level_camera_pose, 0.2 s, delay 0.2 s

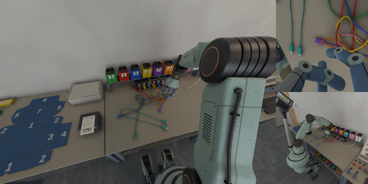R 193 522 419, -28 92 -28, 65 40 65, 26, tips 0 28 102, 15 8 147, -15 9 147. Base. Camera 644, 0 75 66, 100 0 0
R548630355472592472565540565026t500500500i500500500m500500500 B500500500

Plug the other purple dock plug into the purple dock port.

R545640346476591467553541574027m499501499
